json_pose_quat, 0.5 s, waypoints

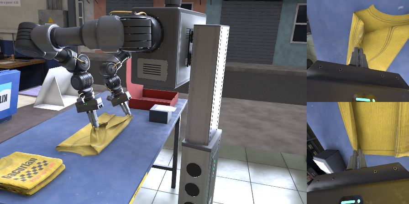R 391 -239 838, -48 -8 -88, 86 14 -48, 5. L 356 111 894, -28 -4 -96, 95 15 -28, 3. Base. Camera -332 968 1331, 40 -87 -28, -90 -43 4
{"right": {"position": [0.391, -0.239, 0.838], "rotation": [0.162, -0.627, -0.738, 0.189], "gripper": 0.005}, "left": {"position": [0.356, 0.111, 0.894], "rotation": [0.093, -0.643, -0.753, 0.107], "gripper": 0.003}, "base": [0.000, 0.000, 0.000]}

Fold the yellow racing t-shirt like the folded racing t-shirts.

{"right": {"position": [0.403, -0.236, 0.831], "rotation": [0.193, -0.618, -0.727, 0.226], "gripper": 0.007}, "left": {"position": [0.388, 0.116, 0.863], "rotation": [0.109, -0.637, -0.752, 0.129], "gripper": 0.001}}
